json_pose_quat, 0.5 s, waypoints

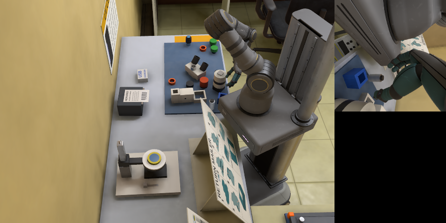R 76 -169 131, 51 -12 -85, 43 89 13, 56, tips 13 5 105, 18 73 105, 3 74 105. Base. Camera 792 702 1225, -27 -59 -76, -89 45 -3
{"arm": {"position": [0.076, -0.169, 0.131], "rotation": [0.271, 0.231, 0.935, 0.005], "gripper": 0.056, "thumb": [0.013, 0.005, 0.105], "index": [0.018, 0.073, 0.105], "middle": [0.003, 0.074, 0.105]}, "base": [0.000, 0.000, 0.000]}

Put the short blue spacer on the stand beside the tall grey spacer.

{"arm": {"position": [0.093, -0.160, 0.058], "rotation": [0.263, 0.309, 0.913, 0.026], "index": [0.018, 0.074, 0.105], "middle": [0.003, 0.075, 0.105]}}
